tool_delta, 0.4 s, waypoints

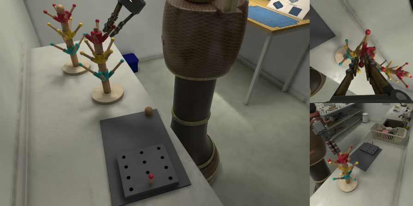R -189 353 889, -65 75 -12, -74 -59 33, 20. Base. Camera 697, 0 65 76, 100 1 0

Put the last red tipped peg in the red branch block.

R499500499500500500510 B500500500
